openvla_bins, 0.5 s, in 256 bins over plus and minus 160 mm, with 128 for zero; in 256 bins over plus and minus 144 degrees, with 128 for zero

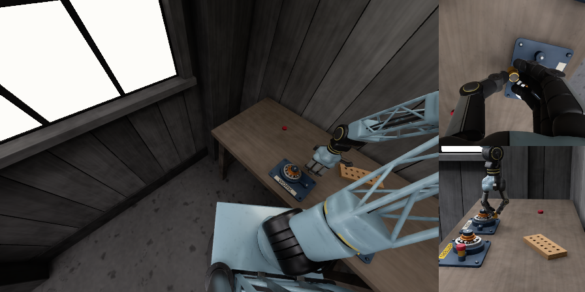R 521 118 810, 1 58 82, -67 61 -43, 18, tips 0 -17 174, 30 11 175, 0 24 179, -30 10 175. Base. Camera 1689, 0 -58 -81

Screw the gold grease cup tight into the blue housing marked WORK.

108 179 106 128 117 113 5 128 128 128 128 128 128 128 128 128 128 128 128 128 128 128
